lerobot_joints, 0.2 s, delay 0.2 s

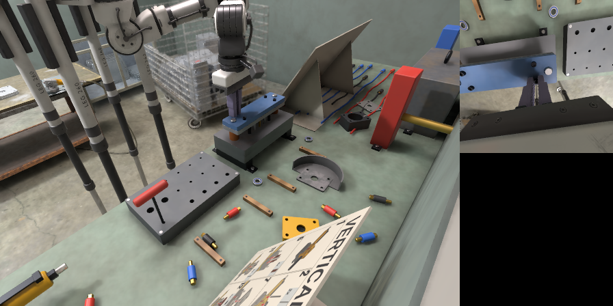R joints -53 101 86 118 78 88 -57, 661 -51 995, 0 0 -100, -15 -99 0, 9. Torso joints 669. Base. Camera 966 -596 1343, -41 67 -62, 87 48 -5
{"j1.pos": -53.2, "j2.pos": 101.3, "j3.pos": 85.8, "j4.pos": 118.4, "j5.pos": 78.2, "j6.pos": 88.4, "j7.pos": -56.6, "grip.pos": 8, "t1.pos": 668.6, "forward.pos": 0.0, "left.pos": 0.0, "turn_left.pos": 0.0}

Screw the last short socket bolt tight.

{"j1.pos": -52.9, "j2.pos": 98.0, "j3.pos": 83.8, "j4.pos": 118.3, "j5.pos": 80.1, "j6.pos": 91.8, "j7.pos": -5.3, "grip.pos": 0, "t1.pos": 668.6, "forward.pos": 0.0, "left.pos": 0.0, "turn_left.pos": 0.0}
